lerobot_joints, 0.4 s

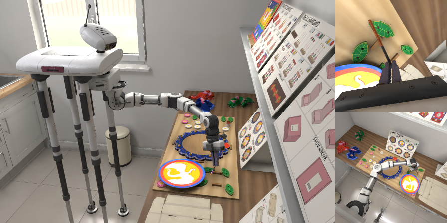R joints -15 89 88 70 87 68 67, 870 -301 104, 17 -37 -91, 82 -46 34, 5. Torso joints 649. Base. Camera 860 -1566 1005, -17 89 -43, 98 18 -2
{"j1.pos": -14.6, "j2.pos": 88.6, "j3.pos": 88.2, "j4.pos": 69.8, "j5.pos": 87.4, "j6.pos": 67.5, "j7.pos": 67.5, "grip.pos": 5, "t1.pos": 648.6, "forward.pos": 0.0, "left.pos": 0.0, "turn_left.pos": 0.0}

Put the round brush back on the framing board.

{"j1.pos": -12.6, "j2.pos": 84.8, "j3.pos": 85.3, "j4.pos": 62.2, "j5.pos": 81.6, "j6.pos": 67.6, "j7.pos": 61.1, "grip.pos": 0, "t1.pos": 648.6, "forward.pos": 0.0, "left.pos": 0.0, "turn_left.pos": 0.0}
